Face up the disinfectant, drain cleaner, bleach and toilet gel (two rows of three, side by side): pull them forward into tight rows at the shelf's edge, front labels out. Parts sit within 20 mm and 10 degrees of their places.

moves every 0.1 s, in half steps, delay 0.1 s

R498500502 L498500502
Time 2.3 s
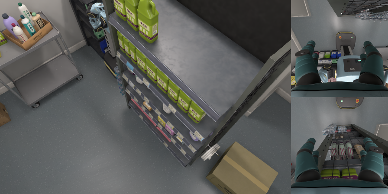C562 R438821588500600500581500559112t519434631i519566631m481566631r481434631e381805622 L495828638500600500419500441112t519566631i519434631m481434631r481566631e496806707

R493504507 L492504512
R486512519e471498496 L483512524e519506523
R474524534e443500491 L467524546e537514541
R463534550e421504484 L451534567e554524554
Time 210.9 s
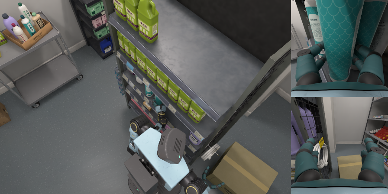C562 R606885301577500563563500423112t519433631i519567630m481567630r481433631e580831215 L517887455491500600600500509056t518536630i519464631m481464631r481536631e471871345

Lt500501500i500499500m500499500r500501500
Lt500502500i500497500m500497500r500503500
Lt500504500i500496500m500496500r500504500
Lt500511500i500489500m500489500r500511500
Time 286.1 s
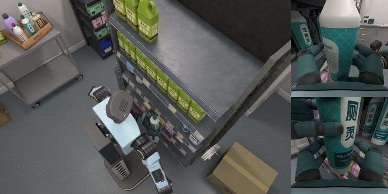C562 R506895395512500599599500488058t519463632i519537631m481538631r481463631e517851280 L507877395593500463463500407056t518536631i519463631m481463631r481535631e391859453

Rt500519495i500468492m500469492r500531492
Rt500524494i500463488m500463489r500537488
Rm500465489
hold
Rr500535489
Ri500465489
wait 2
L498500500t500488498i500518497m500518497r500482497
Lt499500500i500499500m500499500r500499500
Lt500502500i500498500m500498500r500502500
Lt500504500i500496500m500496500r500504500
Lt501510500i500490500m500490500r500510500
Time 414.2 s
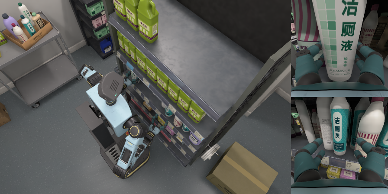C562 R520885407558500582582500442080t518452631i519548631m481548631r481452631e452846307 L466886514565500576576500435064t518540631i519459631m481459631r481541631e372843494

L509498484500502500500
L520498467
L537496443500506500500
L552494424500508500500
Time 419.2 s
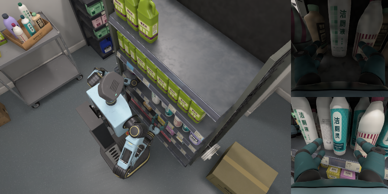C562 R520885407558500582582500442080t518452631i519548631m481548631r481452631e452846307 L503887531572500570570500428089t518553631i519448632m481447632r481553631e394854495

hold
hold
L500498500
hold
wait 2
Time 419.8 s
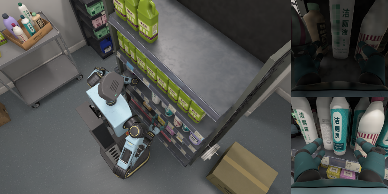C562 R520885407558500582582500442080t518452631i519548631m481548631r481452631e452846307 L504888533572500570570500428089t518553631i519448632m481447632r481553631e395854495

L500498498
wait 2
L509498506
L522498518500502500500
L537498533500504500500
L548500545500508500500
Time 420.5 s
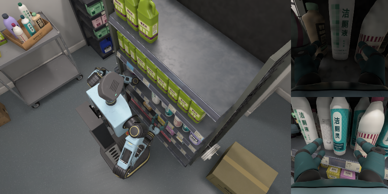C562 R520885407558500582582500442080t518452631i519548631m481548631r481452631e452846307 L506887535572500569569500428089t518553631i519448632m481447632r481553631e397854495

L558498555500508500500
L562498561500510500500
L559498557
L551498549498508500500
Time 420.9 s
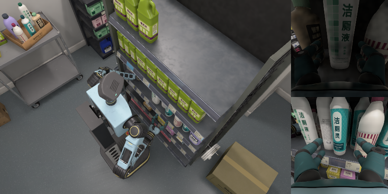C562 R520885407558500582582500442080t518452631i519548631m481548631r481452631e452846307 L515887544575499566566500425089t518553631i519448632m481447632r481553631e404855496

L540498537
L532498526500504500500
L520498516
L510498508500502500500
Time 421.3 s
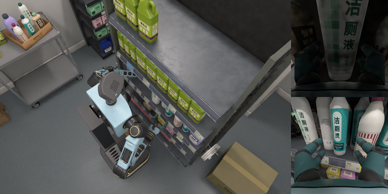C562 R520885407558500582582500442080t518452631i519548631m481548631r481452631e452846307 L522887550577499564564500423089t518553631i519448632m481447632r481553631e413854496

hold
Lt501494500i500505500m500505500r500495500
Lt501488500i500511500m500511500r500489500
Lt500488500r500489500
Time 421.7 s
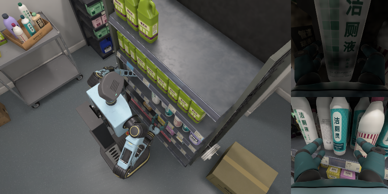C562 R520885407558500582582500442080t518452631i519548631m481548631r481452631e452846307 L523887551577500563563500423084t518550631i519450632m481449632r481551631e414854496

Lt500488500i500510500m500510500r500489500
Lt500502500i500510500m500510500r500489500
Lt500493499i500511499m500511499r500489499
Lt500483498i500524496m500525496r500476497
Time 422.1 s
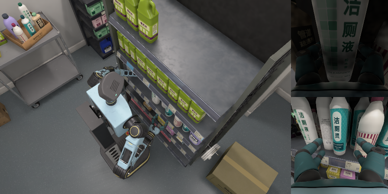C562 R520885407558500582582500442080t518452631i519548631m481548631r481452631e452846307 L523887551577500563563500423067t519543631i519459632m481459632r481542631e414854496

Lt500473495i500534492m500535492r500463492
Li500534492
L498494498m500535492
L498490498t500477496e496492509
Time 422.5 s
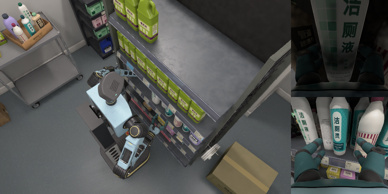C562 R520885407558500582582500442080t518452631i519548631m481548631r481452631e452846307 L523887551577500563563500423062t519539630i519461631m481460631r481540631e414854496

Le496492509
hold
hold
hold
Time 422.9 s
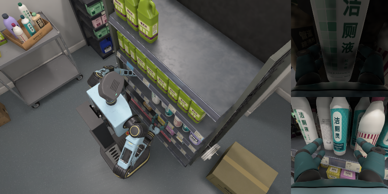C562 R520885407558500582582500442080t518452631i519548631m481548631r481452631e452846306 L523887551577500563563500423062t519539630i519461631m481460631r481539631e414853497

hold
L500494498
L492496491
L481496479500498500500
L462496463500496500500
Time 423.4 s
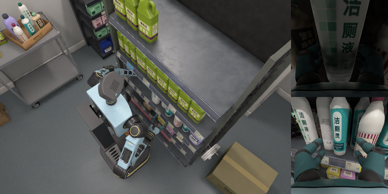C562 R520885407558500582582500442080t518452631i519548631m481548631r481452631e452846306 L522886550577500563563500423062t519539630i519461631m481460631r481539631e414853497

L444494444500494500500
L424494428500494500500
L407494417500492500500
L394494412500490500500e407492495
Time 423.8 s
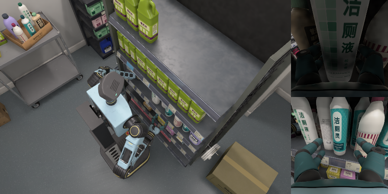C562 R520885407558500582582500442080t518452631i519548631m481548631r481452631e452846306 L513886542575500566566500425062t519539630i519461631m481460631r481539631e405854497

L387496409502490500500e409484494
L382498412502490500500
L379498417502490500500
L377498427500490500500
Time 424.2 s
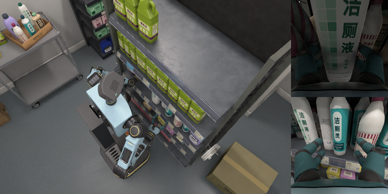C562 R520885407558500582582500442080t518452631i519548631m481548631r481452631e452846306 L495886528572500570570500428062t519539630i519461631m481460631r481539631e389852496

L375498438500490500500
L382496455502492498500
L397496474502492498500
L416496489
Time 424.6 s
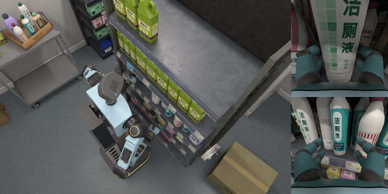C562 R520885407558500582582500442080t518452631i519548631m481548631r481452631e453846307 L475886519569501573573500431062t519539630i519461631m481460631r481539631e376846495

L434498499
L454502503500496500500
L474506503
L488510500t500488499i500518498m500518498r500482498
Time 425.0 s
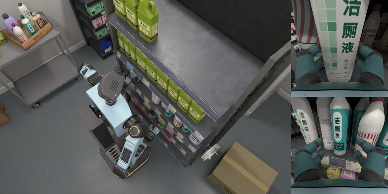C562 R520885407558500582582500442080t518452631i519548631m481548631r481452631e452846307 L465886519567500574574499433062t519539630i519461631m481460631r481539631e371840496

Lt500501500i500501500m500501500r500501500
Lt500502500i500498500m500498500r500502500
Lt500504500i500496500m500496500r500504500
Lt500510500i500490500m500490500r500509500
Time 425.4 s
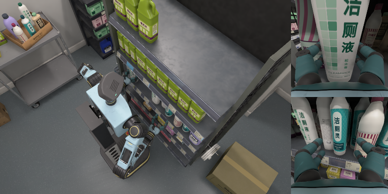C562 R520885407558500582582500442080t518452631i519548631m481548631r481452631e452846307 L464887519566500575575500434067t519542630i519458631m481458631r481542631e370841495

Lt500513500i500486499m500486499r500513499
Lt500510501i500491500m500492500r500509500
Lt500503501i500496500r500504500
Lt500499500
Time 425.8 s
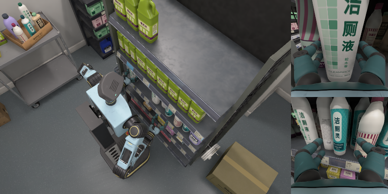C562 R520885407558500582582500442080t518452631i519548631m481548631r481452631e452846307 L464888519566500575575500434091t519554631i519447631m481447631r481553631e370841495

Lm500501500
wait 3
R494500489 L491500488
R486500480 L483500475e496496501
R477500468 L470500453502498500500e491496498
R473500461 L460496437
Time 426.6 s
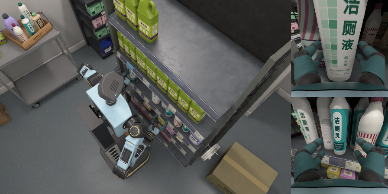C562 R519885405558500582582500442080t518452631i519548631m481548631r481452631e452845306 L463888517566500575575500434089t519552631i519447631m481448631r481553631e370840495

R473500461 L458484417502496500500
R479500466e502470479 L460468404t500502501i500499500m500498500r500501500
R487500476e505480485 L468450396500496500500
R493500487e506490491 L476438395t500502500i500498500m500497500r500502500
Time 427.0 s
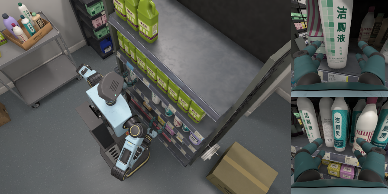C562 R515885400558500582582500442080t518452631i519548631m481548631r481452631e451839303 L457886505565500576576500435089t519553631i519447631m481448631r481553631e368840494

L484436393500496500500r500502500
L488444394
L493460399502496498500
L496478409
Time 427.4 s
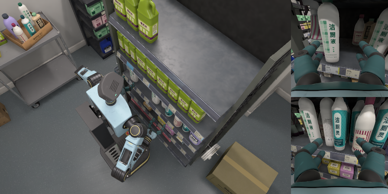C562 R514885398558500582582500442080t518452631i519548631m481548631r481452631e452838301 L453877488564501577577500436093t519555631i519446631m481445631r481555631e365843490

L499490425
L500496441
L501498463502500500500
hold
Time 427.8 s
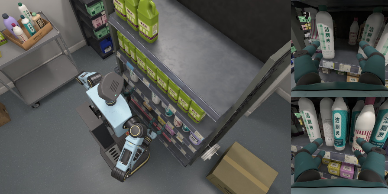C562 R514885398558500582582500442080t518452631i519548631m481548631r481452631e452838301 L452874475563500578578500437093t519555631i519445631m481445631r481555631e366850482

hold
hold
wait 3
R500500502 L500502502
hold
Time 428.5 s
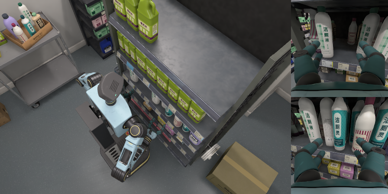C562 R514885398558500582582500442080t518452631i519548631m481548631r481452631e452838301 L452874473563500578578500437093t519555631i519445631m481445631r481555631e366851481

hold
hold
L502500500 B501500500
B509500500
B520500500
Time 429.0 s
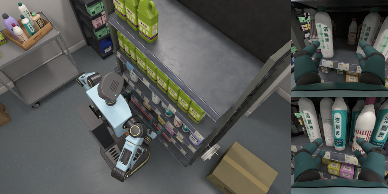C562 R514885398558500582582500442080t518452631i519548631m481548631r481452631e452838302 L452874473563500578578500437093t519555631i519445631m481445631r481555631e366851481

R505502505500500502500 B527501500
B523501500
hold
hold
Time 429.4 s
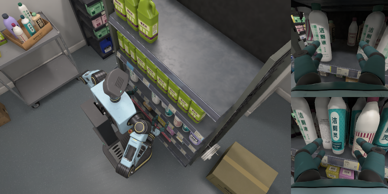C562 R522885405558500582582500442080t518452631i519548631m481548631r481452631e459839308 L461874480563500578578500437093t519555631i519445631m481445631r481555631e373852487

hold
hold
hold
hold
